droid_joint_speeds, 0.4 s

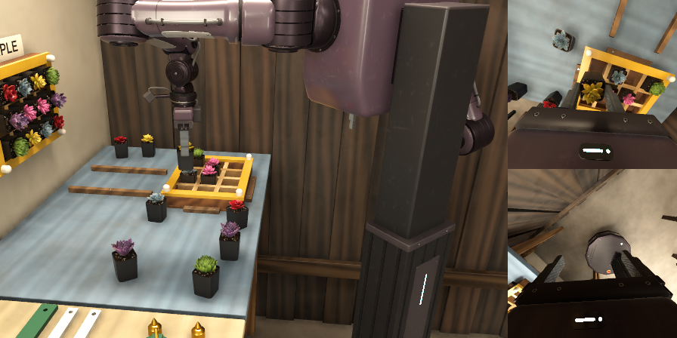R joints -29 6 10 141 24 -114 41, 276 -303 972, 0 -1 -100, -93 -36 0, 110. L joints 90 56 -106 108 -75 -5 22, 437 255 968, 0 0 -100, 87 -49 0, 45. Torso joints 830. Base. Camera -611 787 1411, 74 -54 -40, -58 -81 2

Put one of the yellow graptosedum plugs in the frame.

[-0.02, -0.02, -0.01, -0.02, 0.00, 0.05, -0.01, 0.00, 0.18, -0.63, -0.22, 0.09, 0.15, 0.07, 0.35, 0.61, 0.013, 0.000, 0.000, 0.000]
